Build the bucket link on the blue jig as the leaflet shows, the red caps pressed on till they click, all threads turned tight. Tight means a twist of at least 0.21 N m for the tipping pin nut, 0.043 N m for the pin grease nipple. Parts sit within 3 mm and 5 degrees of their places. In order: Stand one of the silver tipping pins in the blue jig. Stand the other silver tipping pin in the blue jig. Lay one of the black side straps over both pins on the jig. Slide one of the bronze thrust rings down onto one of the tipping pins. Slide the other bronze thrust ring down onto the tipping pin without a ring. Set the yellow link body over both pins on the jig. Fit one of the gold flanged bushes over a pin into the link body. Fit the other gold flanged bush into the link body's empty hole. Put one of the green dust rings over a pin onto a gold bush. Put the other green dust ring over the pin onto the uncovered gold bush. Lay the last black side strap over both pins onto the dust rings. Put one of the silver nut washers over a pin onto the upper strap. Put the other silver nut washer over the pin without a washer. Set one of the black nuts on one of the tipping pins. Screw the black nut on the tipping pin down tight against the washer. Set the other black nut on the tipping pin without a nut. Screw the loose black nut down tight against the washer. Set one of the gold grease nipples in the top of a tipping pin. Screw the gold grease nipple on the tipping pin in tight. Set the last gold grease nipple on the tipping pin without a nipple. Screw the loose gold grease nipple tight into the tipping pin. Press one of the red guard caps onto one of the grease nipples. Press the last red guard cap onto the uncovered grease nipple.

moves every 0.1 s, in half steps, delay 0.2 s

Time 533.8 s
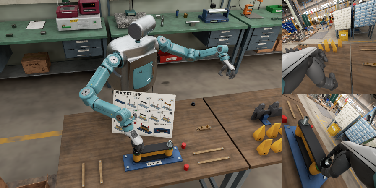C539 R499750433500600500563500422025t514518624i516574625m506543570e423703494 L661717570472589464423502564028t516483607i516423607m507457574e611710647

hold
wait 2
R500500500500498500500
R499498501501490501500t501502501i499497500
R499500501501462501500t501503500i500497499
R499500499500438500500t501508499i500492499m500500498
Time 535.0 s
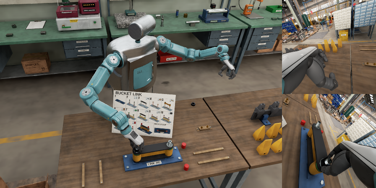C539 R499749433500600500585500447018t515524624i515568626m506544574e425703493 L661717570472589464423502564028t516483607i516423607m507457574e611710647

R500500500501502501500t500502500i500498500
R500500500t501510498i501491497m500500498
Rt501517496i502484495m500500497
Rt502520494i503480493m500500497
Rm500500497
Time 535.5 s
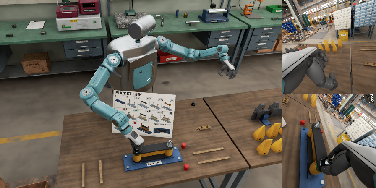C539 R499750433500600500584500446014t515525624i515565625m506544572e425703493 L662717570472589464423502564028t516483607i516423607m507457574e611710647

Rm500500497
R500500500500504500500t501518495m500500497
R500500500500512500500m500500497
R500500500500516500500
R500500500500520500500m500500497
R499500499500522500500
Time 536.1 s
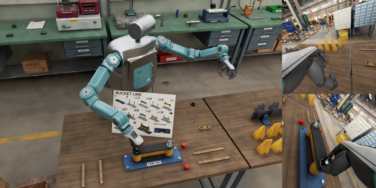C539 R499750433500600500580500440014t514526624i516565625m506544568e424703493 L662717570472589464423502564028t516483607i516423607m507457574e611710647

R499500499500524500500t504518495m500500497
R499500499500524500500
R499500499499524501500
R499500499499524501500t508518496m500501498
R499500499500524500500
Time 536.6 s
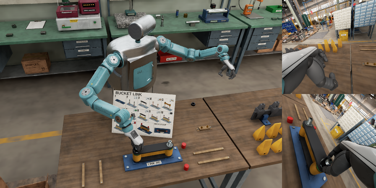C539 R499750433500600500567500425013t511526623i517565625m506544564e424703493 L662717570472589464423502564028t516483607i516423607m507457574e611710647

R497500500500520500500
R497500500500514500500t511519495i501482494
R497500500500512500500
R497500500500510500500
R497500500500508500500
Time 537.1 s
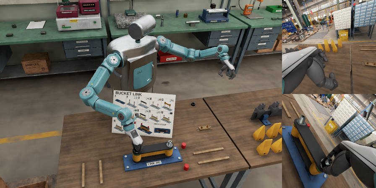C539 R499750433500600500555500416014t510526624i517564625m506545563e424703493 L662717570472589464423502564028t516483607i516423607m507457574e611710647

R497500500501510501500t513519495
R497500500501510501500
R497500500500510500500
R499500501499510501500
R497500500499510501500t513520494i501483494
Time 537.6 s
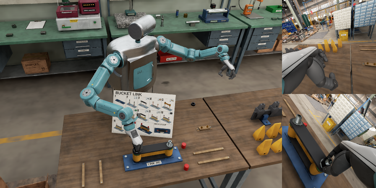C539 R499750433501600500549500413014t510526624i516565625m506545563e425704493 L662717570472589464423502564028t516483607i516423607m507457574e611710647

R497500500500510500500
R497500500500510500500t514520494
R499500501501510501500
R499500501501510501500
R500500500500508500500
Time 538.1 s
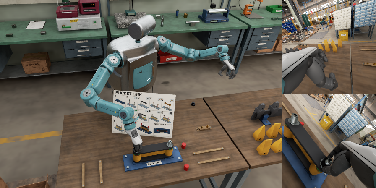C539 R499750433500600500543500410015t512526624i515565625m506545562e425704493 L662717570472589464423502564028t516483607i516423607m507457574e611710647

R500500500500510500500
R499500501500510500500
R500500500500510500500
R500500500500514500500
R500500500500498500500
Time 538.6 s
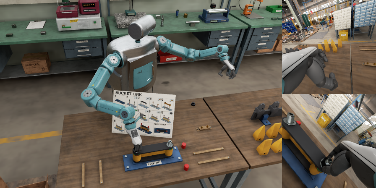C539 R499750433500600500537500407015t512525624i515565625m506545562e426705493 L662717570472589464423502564028t516483607i516423607m507457574e611710647

hold
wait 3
Rt507512497i501490497
Rt501502500i500498500
Rt500499500i500501500
Rt500499500i500501500
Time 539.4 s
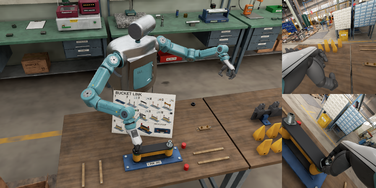C539 R499750433500600500539500408016t513525624i515566625m506545562e426705493 L662717570472589464423502564028t516483607i516423607m507457574e611710647

Rt501498500i500502500
Rt501498500i500502500
Rt501494500i500507500m500499503
Rt501495500m500499506
Rt501498500
Rt501500500m500500506
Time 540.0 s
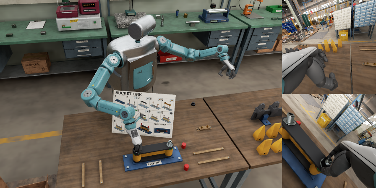C539 R499750433500600500538500407025t514519624i515573625m506544565e426705493 L662717570472589464423502564028t516483607i516423607m507457574e611710647

Rm500500506
Rm500500505
R500498500
hold
Rm500500501
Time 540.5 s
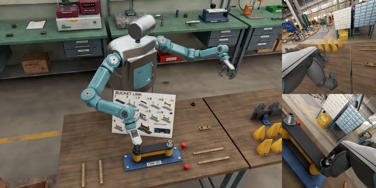C539 R499750433500600500538500407026t515519624i515575625m506544573e426705493 L661717570472589464423502564028t516483607i516423607m507457574e611710647

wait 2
Li500500501
Lt502503506i499495508
Lt502511514i498485516
Lt501521517i499476515
Lt499525510i501481508
Lt500518503
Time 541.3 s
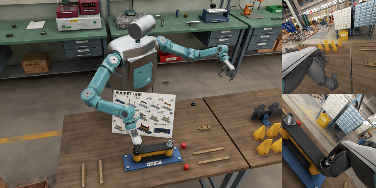C539 R499749433500600500538500407026t515519624i515575625m506544574e426705493 L661717570472589464423502564047t518494620i514407623m507457574e611710647

Lt498508499i501495499
Lt498503499
hold
hold
R500488500 L486504500503502497500t500493502i500508502
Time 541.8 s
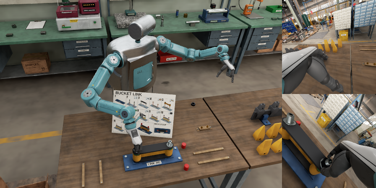C539 R499749433500600500538500407026t515519624i515575625m506544574e426705493 L662717570472589464423502564071t515511623i515394624m507457574e611710647

R499474501 L466510499507502493500t500487502i500514502
R499452501 L442520500514504489500t500483501i500516501
R498434504500498500500 L422530500517506486500i500512500
R497422517500492500500 L410546498520506483500t500490500i500511500
R492416530500484500500 L405558499520506483500t500489500i500511500
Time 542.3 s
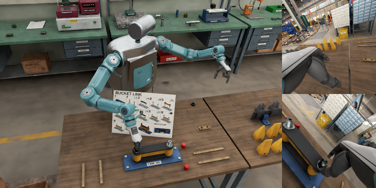C539 R498740434500600500538500408026t515519624i515575625m506544574e426702492 L651721570478594472425502566046t515495625i516411625m507457574e609713652

R491418537500480500500 L408570499520506483500t500493500i500505500
R489424538501480501500 L417580500520506486500i500505500
R492436532503484500500 L426590498517506489500t500498500
R494448525503486500500 L434594497514506489500t500497500
R495464518500490500500 L438594499514504489500i500503500
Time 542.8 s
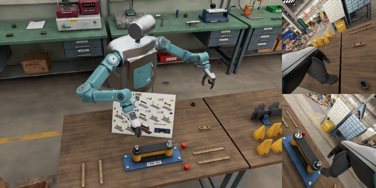C539 R496720442500600500552500414026t515519624i515575625m506544574e421695493 L629741571492599490429501570032t515486624i516422626m507457574e603721659

R496476510500494500500 L443592499513504490500t500499500i499500500
R497488506 L458584499510504493500t500499500
L473572501506502494500i500499500
L487554501
L496538498
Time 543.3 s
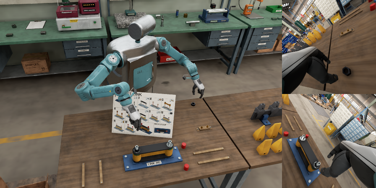C539 R495714445500600500556500417026t515519624i515575625m506544574e419693493 L616763571500600500431500572029t515484624i515423626m507457574e595730661

L500520500
L500506500
hold
hold
hold
hold
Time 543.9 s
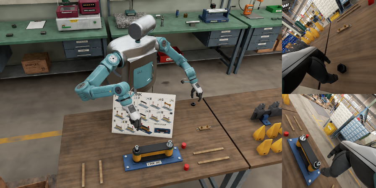C539 R495714445500600500556500417026t515519624i515575625m506544574e420693493 L616768571500600500431500572029t515484624i515423626m507457574e594732661

hold
L492510491500502500500
L483522483500504500500
L482538481
L486546486500502500500
L492542494
L496528498
L500514500
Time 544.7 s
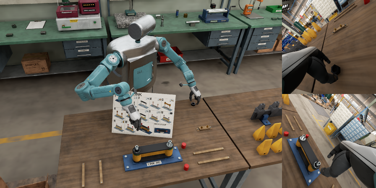C539 R495715445500600500556500417026t515519624i515575625m506544574e420693493 L612776568500600500433500574029t515484624i515423626m507457574e590736659

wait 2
Lt500497500i500503500
Lt500495500i500505500
hold
Lt500495500i500505500
Lt500496500i500505500
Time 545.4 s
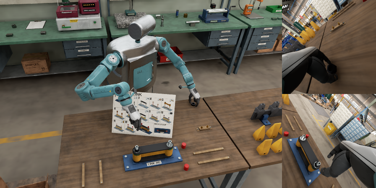C539 R495714445500600500556500417026t515519624i515575625m506544574e420693493 L612779568500600500433500574024t515481625i515426626m507457574e590736659

Lt500496500i500506500
Lt500495500i500506500
Lt500495500i500506500
Lt500498500i500506500
Lt500496499i500506499
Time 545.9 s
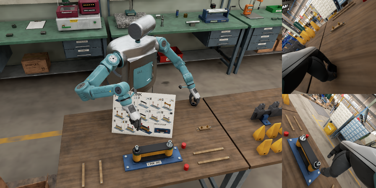C539 R495714445500600500556500417026t515519624i515575625m506544574e420693493 L612779568500600500433500574016t515476625i515432626m507457574e590736659

Lt501488497i502513496m500500498
Lt502480494i503519493m500500497
Lt501479494i503519493m500500497
Lt501479494i503520493m500500497
Lm500500497
Lm500500497
Lm500500497
hold
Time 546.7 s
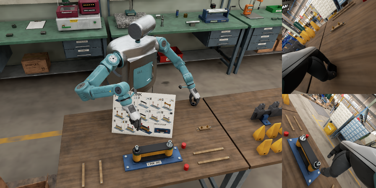C539 R495715445500600500556500417026t515519624i515575625m506544574e420693493 L612779568500600500433500574013t515474624i515435625m507456569e590736659

L500494500m500500497
L500480500
L504456499t502479494m500500497
L511434500500502500500
L521416502
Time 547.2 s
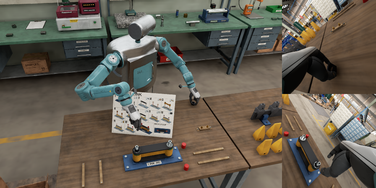C539 R495715445500600500556500417026t515519624i515575625m506544574e420693493 L612775568500600500433500574013t515474624i515435625m507456565e591735659

L530404502501504501500m500499499
L535398502501504501500
L535396502500504500500
L537398504500504500500
L535398502500506500500
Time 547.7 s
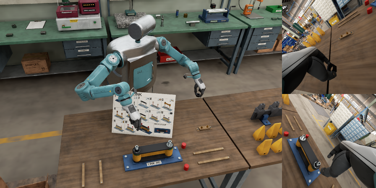C539 R495715445500600500556500417026t515519624i515575625m506544574e420693493 L620750568500600500435500576014t515474624i515435625m507455563e600726656

L537398501
L535400502500504500500
L532410502500504500500
L527424502
L521442502500502500500
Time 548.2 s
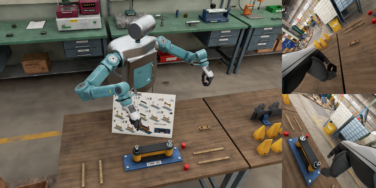C539 R495715445500600500556500417026t515519624i515575625m506544574e420693493 L629724569500600500438500579014t515474624i515435625m507455563e608715649

L513460502
L508476500
hold
hold
hold
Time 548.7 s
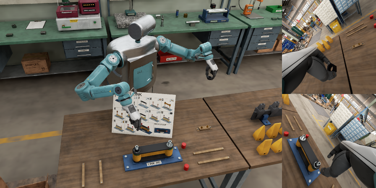C539 R495714445500600500556500417026t515519624i515575625m506544574e420693493 L632714569500600500439500579014t515474624i515435625m507455563e611710645

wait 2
B500501495
B500502487
B500503477
B500504468
B500506460
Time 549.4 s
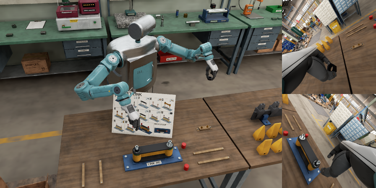C539 R492714445500600500554500416026t515519624i515575625m506544574e416693496 L632715565500600500441500581014t515474624i515435625m507455563e612710641

B500507452
L501500501500502500500 B500508445
B500509438
B500510433
B500510428
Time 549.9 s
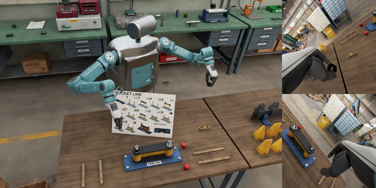C539 R465714449500600500538500408026t515519624i515575625m506544574e398693514 L624715543500600500457500590014t515474624i515435625m507455563e619710619

B500511424
B500511422
B500512420
B500512420
B500512420
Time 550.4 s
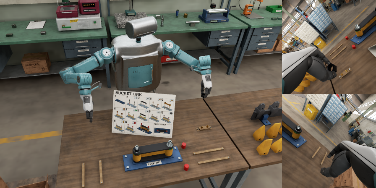C539 R424715465500600500511500401026t515519624i515575625m506544574e378693547 L603715510500600500484500599014t515474624i515435625m507455563e620710584

B500511422
B500510425
B500510429
B500510434
B500509440
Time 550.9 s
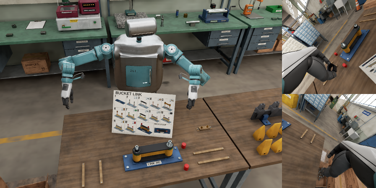C539 R388715494500600500481500402026t515519624i515575625m506544574e368693585 L573715484500600500514500599014t515474624i515435625m507455563e610710550

B500508447
B500507454
B500505462
B500504470
B500503479
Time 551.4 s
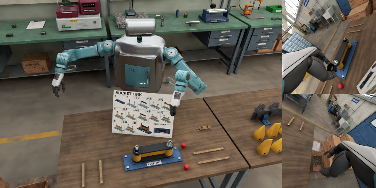C539 R369715519500600500461500408026t515519624i515575625m506544574e368693611 L548715471500600500534500594014t515474624i515435625m507455563e599710530

B500502489
hold
hold
hold
hold
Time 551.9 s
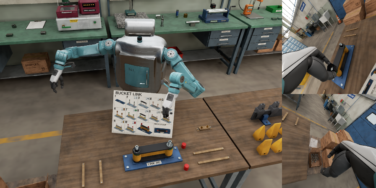C539 R365714526500600500456500410026t515519624i515575625m506544574e369693616 L541715469500600500539500592014t515474624i515435625m507455563e596710526

L501484499
L503468492500496500500
L513460471500486500500
L525464445500476500500
L534476426500468500500
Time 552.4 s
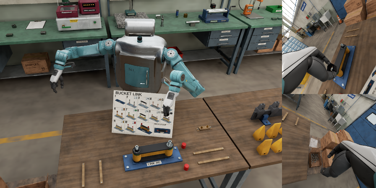C539 R365714526500600500456500410026t515519624i515575625m506544574e369693616 L542710466500600500535500594014t515474624i515435625m507455563e595707523

L537494417500462500500
L536524419497462500500
L531554429497468500500
L521582452499480499500
L510598476499490499500
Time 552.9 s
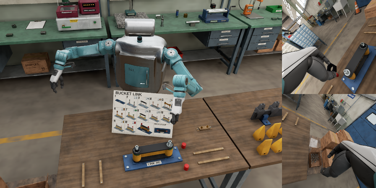C539 R365715526500600500456500410026t515519624i515575625m506544574e369693616 L551712447499600500506500600014t515474624i515435625m507455563e589704519

L504596493
L501580499
L500558500
L500538500
L500518500
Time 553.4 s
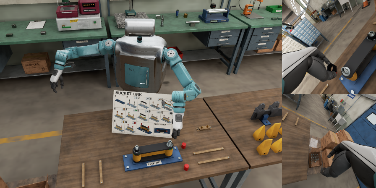C539 R365714526500600500456500410026t515519624i515575625m506544574e369693616 L552733443500600500501500600014t515474624i515435625m507455563e590713524

hold
hold
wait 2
L490508501
L480516500
L475524499
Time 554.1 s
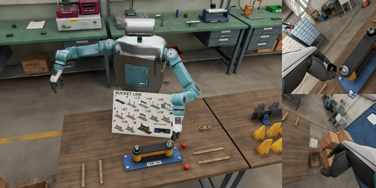C539 R365714526500600500456500410026t515519624i515575625m506544574e369693616 L551736443500600500501500600014t515474624i515435625m507455563e590714524

L477526499
L486524500
L497518500
L500512500
L500508500
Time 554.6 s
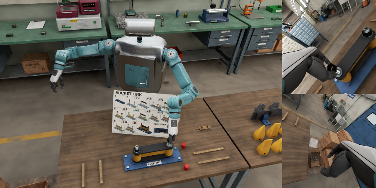C539 R365715526500600500456500410026t515519624i515575625m506544574e369693616 L547742443500600500501500600014t515474624i515435625m507455563e587717525

L500504500
L500502500
hold
hold
L500508500
L500518500
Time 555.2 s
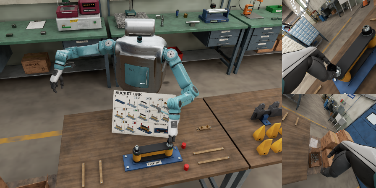C539 R365714526500600500456500410026t515519624i515575625m506544574e369693616 L547743443500600500501500600014t515474624i515435625m507455563e587718525

L500522500
L499524501501500499500
L500524500
L500512500499504499500
L500504500497528500500
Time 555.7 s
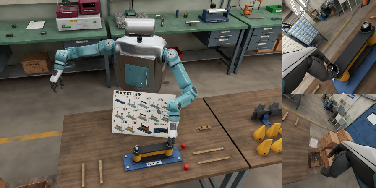C539 R365715526500600500456500410026t515519624i515575625m506544574e369693616 L547748443501600500501500600014t515474624i515435625m507455563e587719526

L500504500500556500500
L500504500500570500500
L500502500500572500500
L500502500500572500500
L500502500500568500500
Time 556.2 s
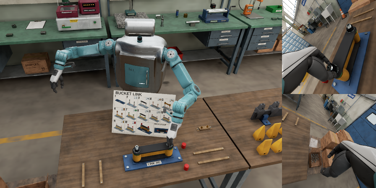C539 R365714527500600500456500410026t515519624i515575625m506544574e369693616 L547748444501600499545500589014t515474624i515435625m507455563e592717527

L500502500500544500500
L500502500501518501500
hold
hold
Lt502484496i502515496
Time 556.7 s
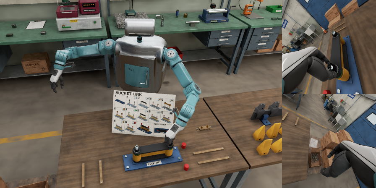C539 R365715526500600500456500410026t515519624i515575625m506544574e369693616 L547748444500600499572500570014t515474624i515435625m507455563e590714524

Lt501494499i501505499
Lt500501500i500499500
Lt500501500i500499500
Lt500502500i500499500
Lt500502500i500498500
Lt500505500i500494500m500500502
Lt500510500i500488500m500501506
Lt500508500
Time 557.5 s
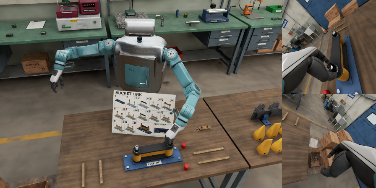C539 R365714526500600500456500410026t515519624i515575625m506544574e369693616 L547749444500600499571500570020t515478625i515431626m507455563e590714524

Lm499500506
Lm499500506
hold
Lm500500503
hold
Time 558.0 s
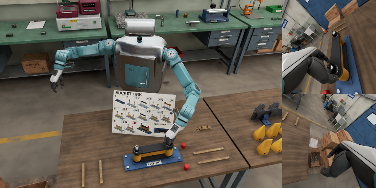C539 R365714526500600500456500410026t515519624i515575625m506544574e369693616 L547749444500600499571500570032t515486625i515420626m506456573e590714524

Lm500500501
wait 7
Le510488499
Le520474498
L500498500e524466496
Le523464498
Le520464498
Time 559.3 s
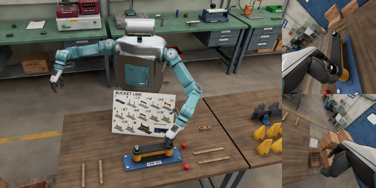C539 R365714526500600500456500410026t515519624i515575625m506544574e369693616 L547749444500600499571500570032t515486625i515420626m506456574e593710524

Le518464496
Le516464496
Le513464496
Le510464496
Le507466496
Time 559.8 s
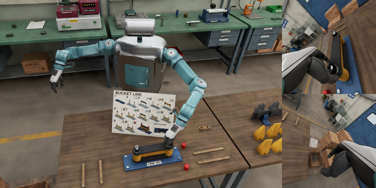C539 R365715526500600500456500410026t515519624i515575625m506544574e369693616 L547748444500600499571500570032t515486625i515420626m506456574e598700523

Le507466496
hold
Le501486499
hold
hold
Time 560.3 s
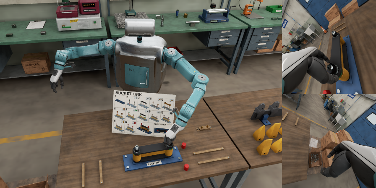C539 R365715526500600500456500410026t515519624i515575625m506544574e369693616 L547748444500600499571500570032t515486625i515420626m506456574e599694522

hold
hold
L510498510
L519494520
L514496526
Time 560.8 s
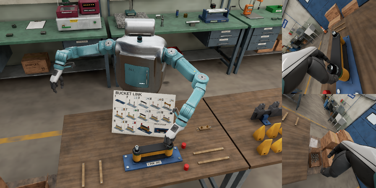C539 R365715526500600500456500410026t515519624i515575625m506544574e369692616 L547748444500600499571500570032t515486625i515420626m506456574e600693522

L498498527
L495502527i501503500
L502502528
L514502526i501506500
L521502522i500507499
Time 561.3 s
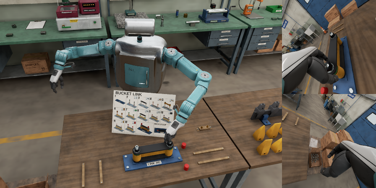C539 R365715526500600500456500410026t515519624i515575625m506544574e369692616 L548748451500600499571501570034t515486625i515417626m506456574e606692527

L528502515i500508499
L531500506i499507499
L531500495
L530500488
L523502481i499498500
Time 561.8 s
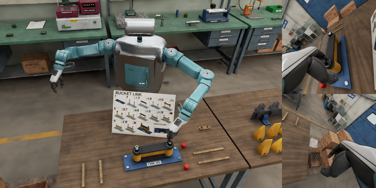C539 R365714527500600500456500410026t515519624i515575625m506544574e369692616 L554748454500600499572501570030t515486625i516426625m506456574e610691530

L516502476i499496501
L506502472i499495501
L496500473i499495501
L486500474i499494500
L478502477i499492500
